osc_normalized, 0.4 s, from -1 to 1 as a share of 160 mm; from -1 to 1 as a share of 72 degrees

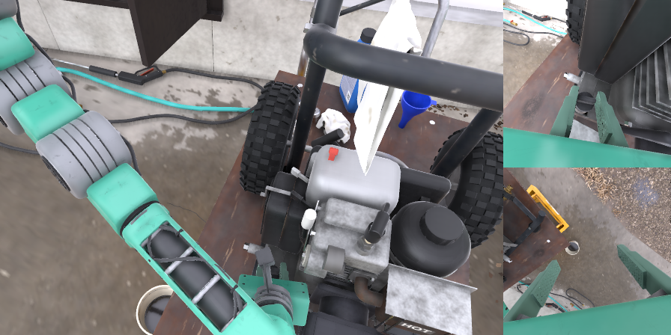R 475 -35 921, 0 0 -100, 0 -100 0, 104. L 515 353 755, -40 62 -67, 84 55 0, 29. Base. Camera 625 111 1447, -34 46 -82, 76 65 5

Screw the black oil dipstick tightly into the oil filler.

[0.000, 0.000, 0.000, 0.000, 0.000, 0.000, -1.00, 0.019, 0.011, -0.001, 0.000, -0.001, -0.255, 1.00, 0.000, 0.000, 0.000]
